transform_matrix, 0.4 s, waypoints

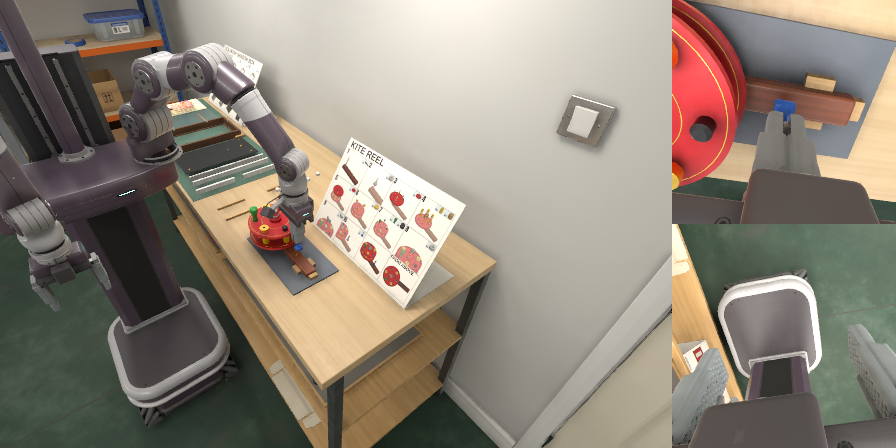R 334 -104 100, 0 0 -100, 0 -100 0, 94. L 460 402 95, 0 0 -100, 100 -1 0, 4. Base. Camera 1119 36 755, -62 46 -64, 60 80 0
right matrix: 1.000 0.000 -0.002 0.334 0.000 -1.000 -0.002 -0.104 -0.002 0.002 -1.000 0.100; gripper: 0.094
left matrix: 0.011 1.000 0.002 0.460 1.000 -0.011 -0.002 0.402 -0.002 0.002 -1.000 0.095; gripper: 0.004
base: 0.000 0.000 0.000

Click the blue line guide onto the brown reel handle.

left matrix: 0.011 1.000 0.003 0.459 1.000 -0.011 -0.002 0.396 -0.002 0.003 -1.000 0.085; gripper: 0.000
